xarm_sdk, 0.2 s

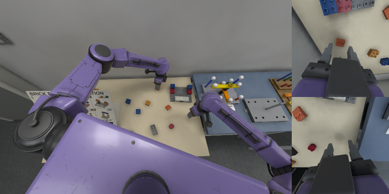R 401 -191 82, 0 0 -100, 56 -83 0, 50. L 552 85 56, 0 0 -100, -100 6 0, 50. Base. Head 20 64. Camera 108 21 759, 41 15 -90, 34 -94 0
right.set_servo_cartesian([401.0, -191.1, 81.9, 179.7, 0.1, 34.2])
right.set_gripper_position(454)
left.set_servo_cartesian([551.8, 84.7, 55.8, -179.9, -0.1, -93.5])
left.set_gripper_position(454)
base.move(0.0, 0.0, 0.0)
head.move(20.1, 64.3)

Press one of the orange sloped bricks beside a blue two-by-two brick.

right.set_servo_cartesian([401.3, -191.0, 82.0, 179.8, 0.0, 34.2])
left.set_servo_cartesian([551.9, 84.6, 35.3, -179.8, -0.1, -93.4])
base.move(0.1, 0.0, 0.0)
head.move(20.0, 64.3)
